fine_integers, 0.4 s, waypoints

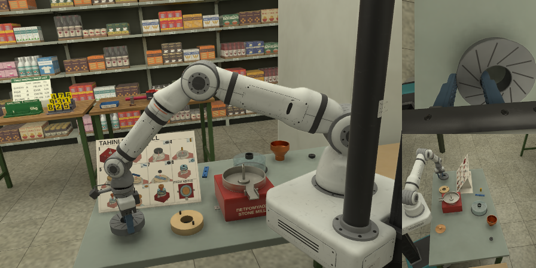R 478 507 58, 0 1 -100, 99 -10 0, 37. Base. Camera -403 692 648, 83 -46 -32, -50 -86 -8
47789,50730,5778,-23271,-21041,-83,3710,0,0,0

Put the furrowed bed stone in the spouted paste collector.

44967,37829,12336,-22466,-22060,-111,59,-13,0,1
